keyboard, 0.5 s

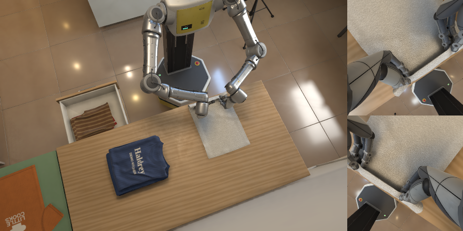R 181 1630 640, -18 61 77, 29 78 -55, 0, tips 16 39 136, 23 55 136, 6 55 136, -12 51 132. L 332 1631 699, -35 61 71, -12 -79 61, 0, tips 17 -41 135, 26 -57 136, 6 -57 136, -11 -49 130. Base. Camera 2459, 0 94 33, 100 0 0

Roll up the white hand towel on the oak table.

R> r2 k12 l4 z8 thumb -3 -27 8 index 4 24 5 middle 1 16 3 ring 0 11 0 L> d1 r2 s3 k12 l5 z8 thumb -3 29 9 index 3 -20 5 middle 0 -13 3 ring 0 -13 1
